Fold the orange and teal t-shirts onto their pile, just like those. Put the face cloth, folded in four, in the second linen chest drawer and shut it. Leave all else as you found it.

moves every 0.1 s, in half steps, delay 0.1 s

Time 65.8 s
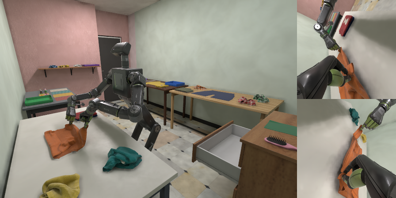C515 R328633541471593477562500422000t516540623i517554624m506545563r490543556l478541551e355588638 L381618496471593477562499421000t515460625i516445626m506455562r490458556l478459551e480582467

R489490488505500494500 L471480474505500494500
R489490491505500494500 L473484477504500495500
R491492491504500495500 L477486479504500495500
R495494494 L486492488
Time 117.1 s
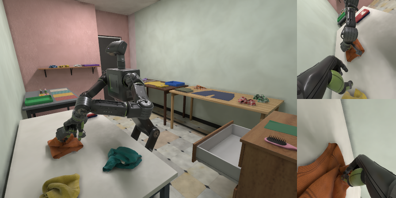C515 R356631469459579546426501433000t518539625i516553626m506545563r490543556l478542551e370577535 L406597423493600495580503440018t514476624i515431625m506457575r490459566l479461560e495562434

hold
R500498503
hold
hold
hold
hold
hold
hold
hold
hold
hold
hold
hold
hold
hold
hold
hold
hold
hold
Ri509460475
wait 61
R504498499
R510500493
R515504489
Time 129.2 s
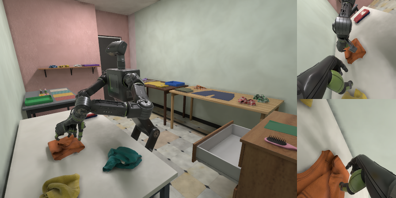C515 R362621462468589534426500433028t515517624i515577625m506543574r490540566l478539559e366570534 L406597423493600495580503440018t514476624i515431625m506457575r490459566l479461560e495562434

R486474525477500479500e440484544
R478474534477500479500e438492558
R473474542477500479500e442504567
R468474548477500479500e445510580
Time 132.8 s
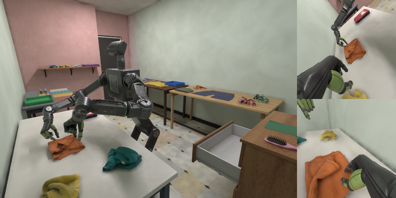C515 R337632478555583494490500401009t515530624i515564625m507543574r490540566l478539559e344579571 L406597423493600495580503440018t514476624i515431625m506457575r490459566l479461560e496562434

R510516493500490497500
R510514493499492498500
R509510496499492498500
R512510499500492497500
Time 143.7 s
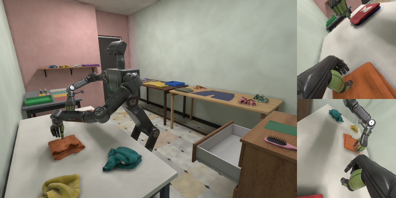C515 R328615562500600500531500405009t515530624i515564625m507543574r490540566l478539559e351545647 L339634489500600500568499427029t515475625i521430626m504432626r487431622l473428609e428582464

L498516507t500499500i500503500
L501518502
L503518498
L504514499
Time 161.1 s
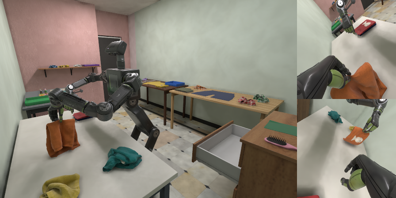C515 R327612560501600498532498405009t515530624i515564625m507543574r490540566l478539559e350545646 L354594474499600501569502428000t513461624i521449626m501450625r487453622l473451610e439569445

R499488491499498498500 L513452488501498502500
R497488492 L513454488501496502500
R497486492497500500500 L513458488
R499486491 L513460488501498502500
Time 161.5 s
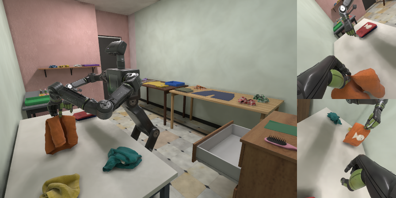C515 R325610558502600497533497406009t515530624i515564625m507543574r490540566l478539559e349546645 L356585471498600502570503429000t513461624i521449626m501449625r487453622l473451610e440566443

R499486491497498500500 L513462491501498502500
R496486491 L511468492501496502500
R496484491497498500500 L510472490501496502500
R496484491 L509480491502488503500
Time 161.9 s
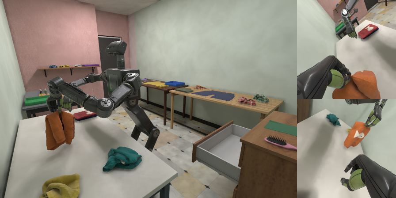C515 R324608556502600495534495406009t515530624i515564625m507543574r490540566l478539559e349547644 L358577469497600503572504430000t513461624i521449626m501449625r487453622l473451610e441563441

R496486491 L507482492501480504500
R497486490497498500500 L506486495501474504500
R497484490 L504486492502470506500
R496484491497500500500 L503486490502468506500
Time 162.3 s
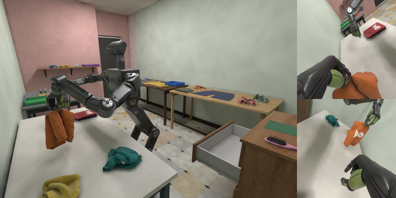C515 R323605554503600494535493406009t515530624i515564625m507543574r490540566l478539559e348548643 L359574467494600503580507440000t513461624i521449626m501449625r487453622l473451610e444562439

R496484491497500500500 L500486490499468506500
R496484491497498500500 L499488488499468506500
R496486491 L497488490500466507500
R497486490497498500500 L496488488500466507500
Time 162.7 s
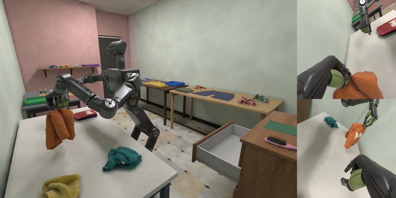C515 R321602552503600491535491407009t515530624i515564625m507543574r490540566l478539559e347548641 L358571465489599501592510461000t513461624i521449626m501449625r487453622l473451610e448563438

R497484490 L495490486501468504500
R496484491497500500500 L494490485501468504500
R496484491497500500500 L491490484499468506500
R497486490 L489490485499470506500
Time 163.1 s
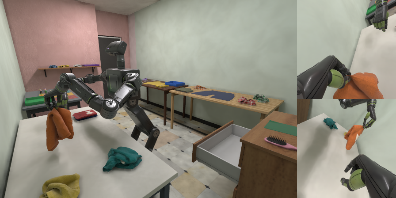C515 R320599549504599490536489407009t515530624i515564625m507543574r490540566l478539559e345549639 L356569462486599498598514485000t513461624i521449626m501449625r487453622l473451610e449563438

R497486490499498498500 L489490485499470506500
R496486491497498500500 L488490484499470506500
R497486492497498500500e493498490 L488492484501470504500
R497486492e493496490 L488492484501472504500
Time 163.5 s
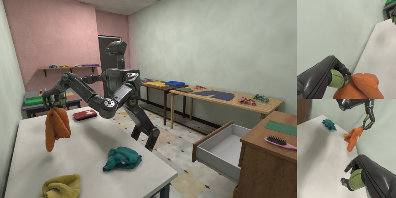C515 R318597547505599488537487408009t515530624i515564625m507543574r490540566l478539559e344550637 L353568459483598494598518507000t513460624i521449626m501449625r487453622l473451610e446563438

R497486492497500500500 L488494484499472506500
R499488491 L487494485499474506500
R499488491497498500500 L487494485501474504500
R499486491 L487494485501474504500
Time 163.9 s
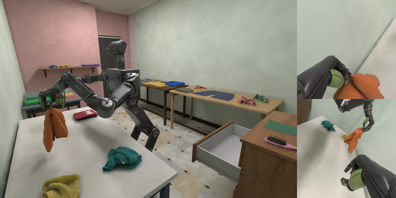C515 R317594545505599487537486408009t515530624i515564625m507543574r490540566l478539559e343549636 L349567455481598491594521527000t513460624i521449626m501449625r487453622l473451610e443563440

R497486492 L487496485501476504500
R498488494499500498500 L487496485499478506500
R500490493 L488496487499478506500
R500490493497498500500 L487496489500478503500
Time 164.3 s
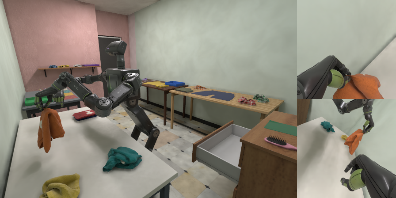C515 R316592544506599486538485409009t515530624i515564625m507543574r490540566l478539559e342550634 L346567452480597488588523542000t513460624i521449626m501449625r487453622l473451610e439562442

R498488494 L487496489500480503500
R499490496 L489496488500482503500
R499490496 L492498489500484503500e485492506
L495498494500490503500e491490501
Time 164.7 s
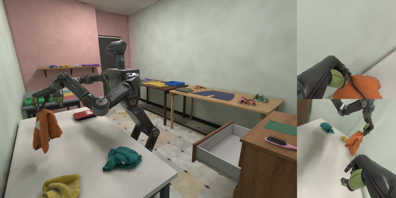C515 R315591543507599484539483409009t515530624i515564625m507543574r490540566l478539559e341550633 L343566449480597485579525555000t513460624i521449626m501449625r487453622l473451610e435562444

Le497500502
R504498499
hold
hold
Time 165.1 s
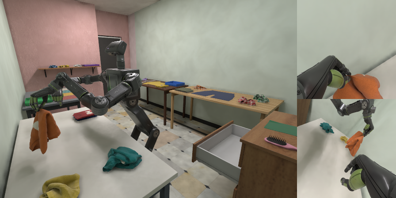C515 R315590542507599484539483409009t515530624i515564625m507543574r490540566l478539559e341550633 L341566448480596483576526560000t513460624i521449626m501449625r487453622l473451610e434561445

hold
hold
hold
hold
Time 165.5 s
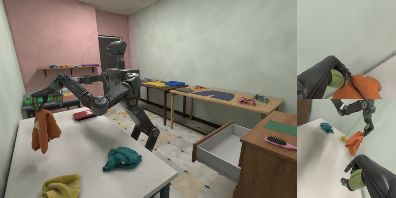C515 R315590542507599484539483409009t515530624i515564625m507543574r490540566l478539559e341550633 L341566448480596483576526560000t513460624i521449626m501449625r487453622l473451610e434561445

hold
hold
B500499500
B498495500
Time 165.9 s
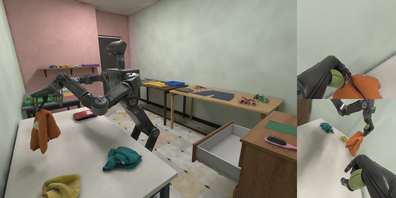C515 R315590542507599484539483409009t515530624i515564625m507543574r490540566l478539559e341550633 L341566448480596483576526560000t513460624i521449626m501449625r487453622l473451610e434561445

L503498500 B495489500
B491483500
L501496509500500500500 B488477500
L503496508 B486471500
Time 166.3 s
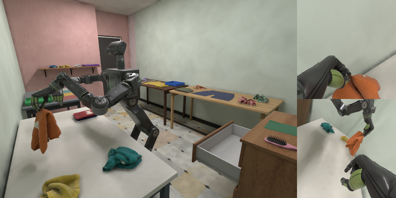C515 R314590546507599485539483409009t515530624i515564625m507543574r490540566l478539559e340550637 L340567452480597484576526560000t513460624i521449626m501449625r487453622l473451610e433561449

B483466499
B481461499
B479456500
B476452500
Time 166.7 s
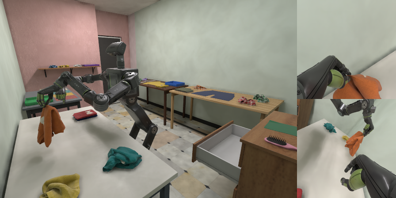C515 R311590562507599485538483409009t515530624i515564625m507543574r490540566l478539559e337550653 L337567468480597484576526560000t513460624i521449626m501449625r487453622l473451610e429561465

B474449499
B473445499
B472442499
B471441499
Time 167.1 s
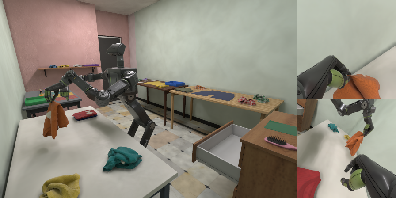C515 R306590587506599484538483409009t515530624i515564625m507543574r490540566l478539559e332550677 L332567493480597484576526560000t513460624i521449626m501449625r487453622l473451610e424561489

B470439499
B469438500
B469438500
B470439499
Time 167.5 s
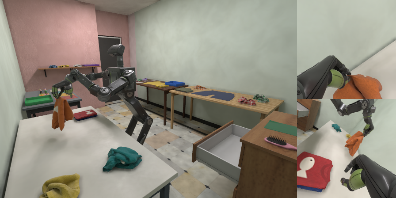C515 R299590616507599484538483409009t515530624i515564625m507543574r490540566l478539559e326550706 L325567522480597484576526559000t513460624i521449626m501449625r487453622l473451610e417561518

B470438499
B470440499
B472443500
B473445499
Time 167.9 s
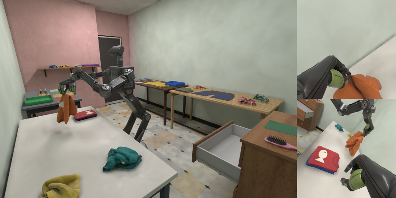C515 R294590642506599484538483409009t515530624i515564625m507543574r490540566l478539559e320550735 L319567548480597484576526559000t513460624i521449626m501449625r487453622l473451610e411561547

B474448499
B476453500
B479457500
B481461500
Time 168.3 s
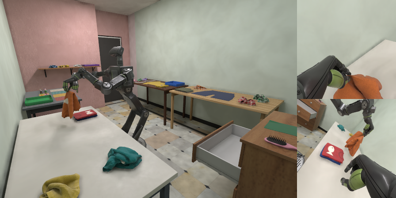C515 R288590670507599484538483409009t515530624i515564625m507543574r490540566l478539559e315550760 L313567576480597484576526559000t513460624i521449626m501449625r487453622l473451610e406561572

B484466499
B486471500
B489477500
B491483500
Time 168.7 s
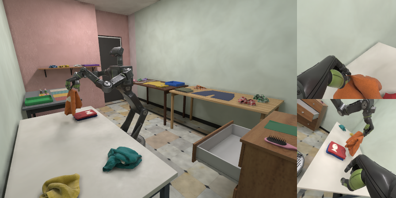C515 R284590687507599484538483409009t515530624i515564625m507543574r490540566l478539559e311550777 L309567593480597484576526559000t513460624i521449626m501449625r487453622l473451610e402561588

B494489499
hold
hold
hold
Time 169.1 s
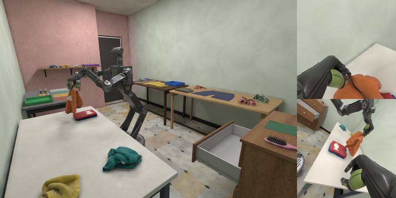C515 R283590693506599484538483409009t515530624i515564625m507543574r490540566l478539559e310550782 L308566599480597484576526559000t513460624i521449626m501449625r487453622l473451610e401561594

hold
hold
hold
hold
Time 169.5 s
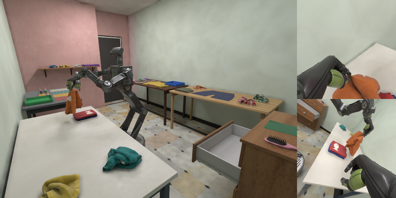C515 R283590692506599484538483409009t515530624i515564625m507543574r490540566l478539559e310550782 L309567598480597484576526559000t513460624i521449626m501449625r487453622l473451610e401561594

hold
hold
hold
hold
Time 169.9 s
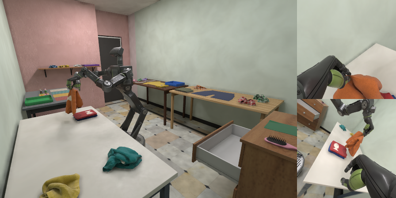C515 R283590692506599484538483409009t515530624i515564625m507543574r490540566l478539559e310550783 L308567598480597484576526559000t513460624i521449626m501449625r487453622l473451610e401561594

hold
hold
hold
hold
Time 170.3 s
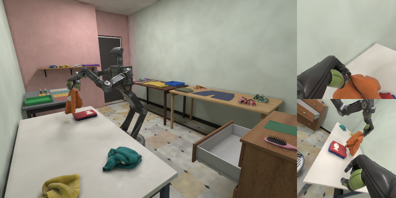C515 R283590692506599484538483409009t515530624i515564625m507543574r490540566l478539559e310550783 L308567598480597484576526559000t513460624i521449626m501449625r487453622l473451610e401561594

hold
hold
hold
hold
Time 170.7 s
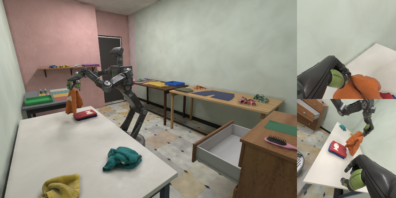C515 R283590692506599484538483409009t515530624i515564625m507543574r490540566l478539559e310550783 L308567598480597484576526559000t513460624i521449626m501449625r487453622l473451610e401561594

hold
hold
hold
hold
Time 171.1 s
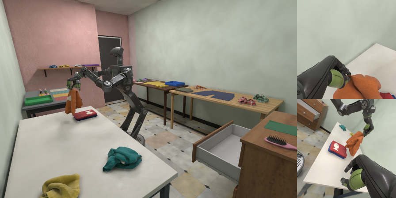C515 R283590692506599484538483409009t515530624i515564625m507543574r490540566l478539559e310550783 L308567598480597484576526559000t513460624i521449626m501449625r487453622l473451610e401561594

hold
hold
hold
hold
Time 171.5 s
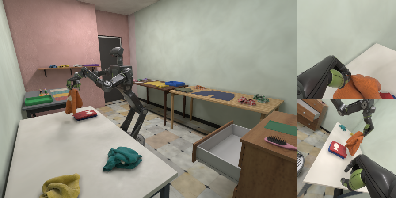C515 R283590692506599484538483409009t515530624i515564625m507543574r490540566l478539559e310550783 L308567598480597484576526559000t513460624i521449626m501449625r487453622l473451610e401561594

hold
hold
hold
hold
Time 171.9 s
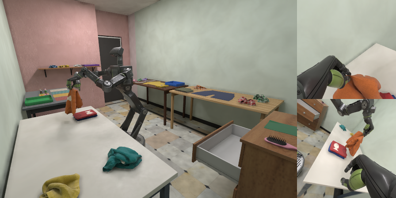C515 R283590692506599484538483409009t515530624i515564625m507543574r490540566l478539559e310550783 L308567598480597484576526559000t513460624i521449626m501449625r487453622l473451610e401561594

hold
hold
hold
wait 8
B501503500
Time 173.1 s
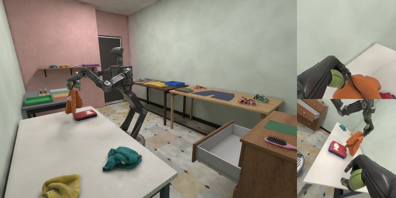C515 R283590692506599484538483409009t515530624i515564625m507543574r490540566l478539559e310550783 L308567598480597484576526559000t513460624i521449626m501449625r487453622l473451610e401561594

B503514500
B505528500
B507541499
B509552499
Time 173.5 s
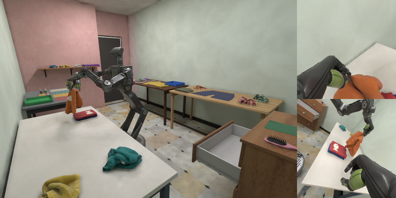C515 R285590689507598484537482409009t515530624i515564625m507543574r490540566l478539559e313550777 L310566595480597483577526559000t513460624i521449626m501449625r487453622l473451610e404561588

B511558500
B511558500
B510555499
B509548499
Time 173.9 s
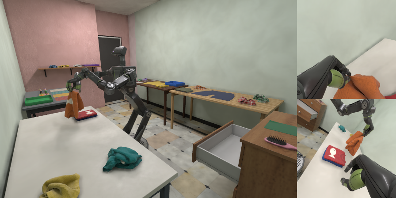C515 R298590665506599485538484409009t515530624i515564625m507543574r490540566l478539559e324550756 L323567570479597484576526559000t513460624i521449626m501449625r487453622l473451610e415561567

B507537500
B505524500
B502510500
hold
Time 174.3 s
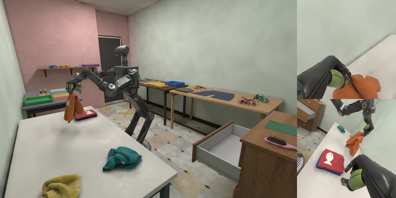C515 R305590650506599485537484409009t515530624i515564625m507543574r490540566l478539559e332550741 L330567556479597484577526559000t513460624i521449626m501449625r487453622l473451610e422561552

hold
hold
hold
hold
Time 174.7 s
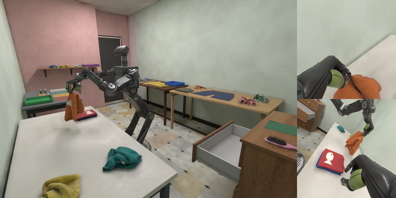C515 R304590652507598484537483409009t515530624i515564625m507543574r490540566l478539559e332550741 L329566558480597484577526559000t513460624i521449626m501449625r487453622l473451610e422561552

hold
hold
hold
hold
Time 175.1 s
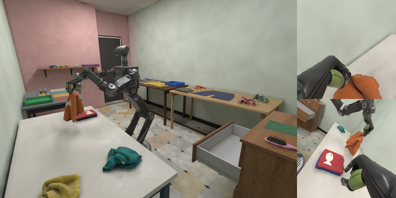C515 R305590650506599484537483409009t515530624i515564625m507543574r490540566l478539559e332550741 L330567556479597484577526559000t513460624i521449626m501449625r487453622l473451610e422561552

hold
hold
hold
hold
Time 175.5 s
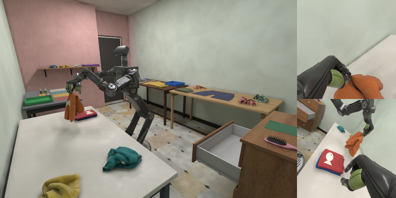C515 R305590651506599484537483409009t515530624i515564625m507543574r490540566l478539559e332550741 L330567557480597484577526559000t513460624i521449626m501449625r487453622l473451610e422561552

hold
hold
R505500494 L522498503502500499500
R506502488 L539498506503500498500
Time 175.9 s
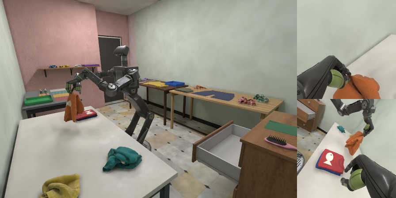C515 R305590651506599484537483409009t515530624i515564625m507543574r490540566l478539559e332550741 L330567557480597484577526559000t513460624i521449626m501449625r487453622l473451610e422561552

R509502486500502500500 L549498506502500496500
R508502484 L551498509504500495500
R507504485 L555498511
R505506484500502500500 L558498515504500495500
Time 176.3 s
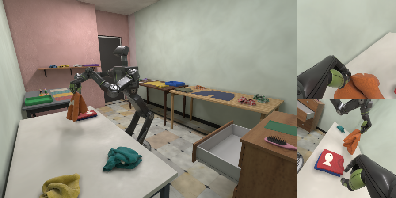C515 R306591648506599484537483408009t515530624i515564625m507543574r490540566l478539559e331551739 L339567558482597486577523559000t513460624i521449626m501449625r487453622l473451610e427563549

R507506482 L561498515505500494500
R510506480500502500500 L563498516505498494500
R509506479 L562500517505498494500
R509506479498502501500 L563500518505500494500e530486480
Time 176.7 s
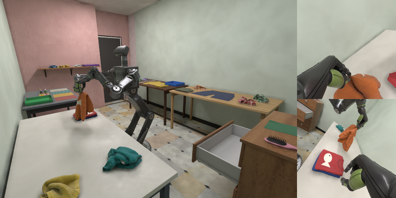C515 R307593644507599484535483408009t515530624i515564625m507543574r490540566l478539559e330553737 L351567562485598489578518560000t513460624i521449626m501449625r487453622l473451610e433565547

R509506479 L563500521505500494500e537470473
R509508479501502502500 L561500522505500494500e537462473
R506508478501504502500 L558500525505500494500e534460475
R508506477 L558500525506500491500e532458476
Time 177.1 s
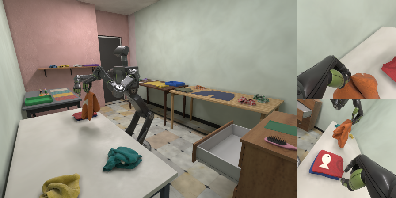C515 R308595639506599484534483408009t515530624i515564625m507543574r490540566l478539559e329554735 L364567566489599492578513561000t513460624i521449626m501449625r487453622l473451610e440560542

R509506479500502500500 L554502527506500491500e529458479
R509506479 L552508527507500492500e530462483
R507508480500502500500 L549514526507500492500e529468486
R506506481 L546516526505500494500e526474488
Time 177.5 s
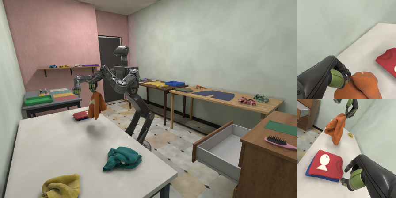C515 R309597635506599484533483407009t515530624i515564625m507543574r490540566l478539559e328556731 L376569572495600496579506561000t513460624i521449626m501449625r487453622l473451610e447552538

R509506481498502501500 L542522524505502494500e524482492
R507504482498502501500 L539524523505502494500e522484493
R507504485500502500500 L537522523505500494500e518482494
R507504485500502500500 L533522521504500495500e515478497
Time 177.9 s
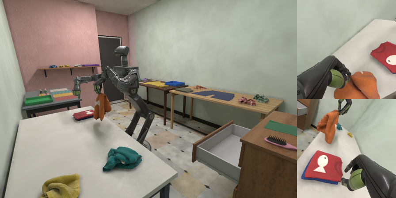C515 R310599630505599484531483407009t515530624i515564625m507543574r490540566l478539559e328557729 L385573577500600500579500561000t513460624i521449626m501449625r487453622l473451610e452547536

R507504485500502500500 L529520519504500495500e512480496
R506504488 L522516516504500495500e508480497
L515510511e503486500
Le503496498
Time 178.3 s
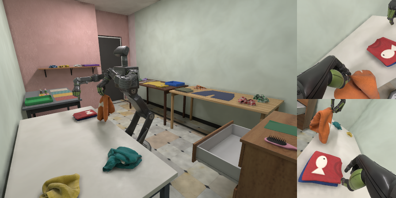C515 R311600628505599484530483406009t515530624i515564625m507543574r490540566l478539559e327558727 L391578581503600502579496561000t513460624i521449626m501449625r487453622l473451610e455543535

hold
R503498500
hold
hold
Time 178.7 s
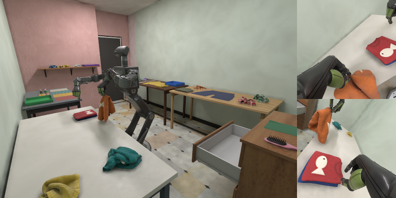C515 R311600627505599484530483406009t515530624i515564625m507543574r490540566l478539559e327558726 L392579582504600503579495561000t513460624i521449626m501449625r487453622l473451610e455542535

hold
hold
hold
L500500500
